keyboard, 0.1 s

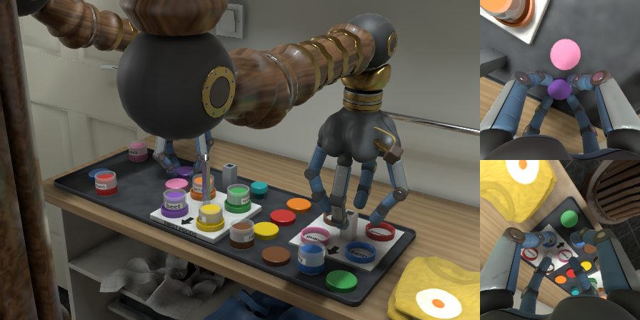R 192 449 840, 0 100 0, -86 0 51, 62, tips 0 -41 179, 41 0 179, 0 41 179, -41 0 179. L -126 548 1231, 0 100 0, -74 0 -67, 50, tips 0 34 179, 33 0 179, 0 -36 179, -34 1 179. Base. Camera 571, 0 39 92, 100 -1 0

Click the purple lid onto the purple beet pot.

L> x17 thumb 0 2 0 index 2 0 -1 middle 0 -3 -1 ring -2 0 -1
